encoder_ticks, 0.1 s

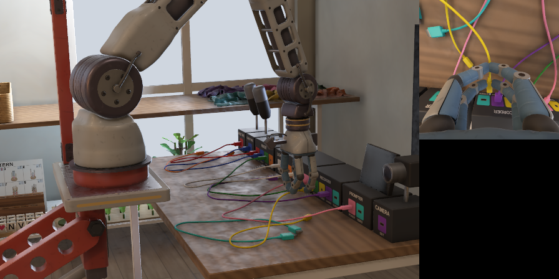R joints -11 42 117 -2 21 -85, 741 88 67, 0 -1 -100, -12 99 -1, 0, tips 18 -4 144, 18 5 144, -18 10 145, -18 -10 145. Torso joints 446. Base. Camera 70 -1402 527, 28 94 -20, 96 -29 -3
1925,2524,3382,2028,2286,1086,0,18,-4,144,18,5,144,-18,10,145,-18,-10,145,446,0,0,2048

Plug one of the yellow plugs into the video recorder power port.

1879,2540,3343,2043,2306,1186,0,18,27,120,18,-38,106,-18,-38,105,-18,37,106,446,0,0,2048
